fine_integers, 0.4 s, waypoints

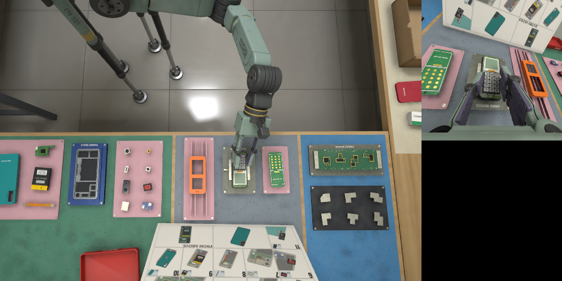R 840 43 51, 57 -59 -57, -55 -79 28, 32. Base. Camera 820 -65 775, -11 9 -99, 58 82 0
83995,4304,5086,23453,-5493,10521,3229,0,0,0

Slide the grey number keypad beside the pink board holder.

83997,4302,5596,23453,-5502,10519,2927,0,0,0
